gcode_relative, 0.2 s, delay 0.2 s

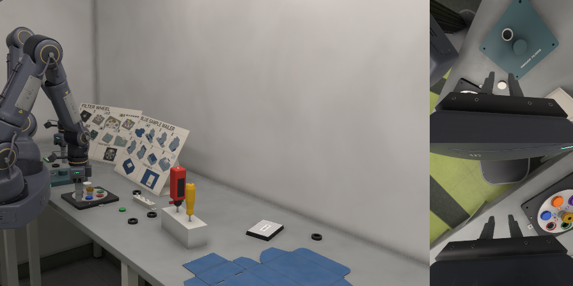R 291 -51 77, 0 0 -100, 0 100 0, 30. L 211 320 112, 0 0 -100, 50 87 0, 30. Base. Camera 443 -1583 651, 21 95 -24, 98 -21 4

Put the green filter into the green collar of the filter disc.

T1 G91 G1 X0.2 Y1.3 Z-0.1 A-0.1 B0.1 C0.0 S29.8
T2 G91 G1 X0.2 Y1.7 Z-0.6
M100 (base) 0.0 -12.6 1.4
